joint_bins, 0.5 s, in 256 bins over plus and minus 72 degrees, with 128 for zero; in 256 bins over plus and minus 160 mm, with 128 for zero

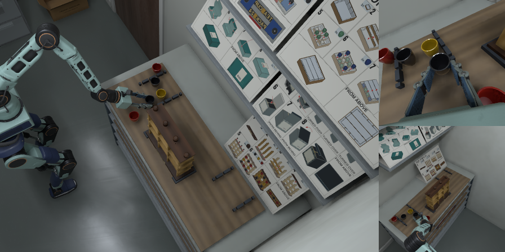R joints -4 54 -35 113 151 41 44, 641 -249 46, 76 -22 -61, -27 -96 0, 46. Torso joints 373. Base. Camera 220 -1092 1744, 28 32 -90, 83 -55 7

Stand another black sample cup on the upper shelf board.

130 111 124 140 116 126 128 68 128 128 128 128
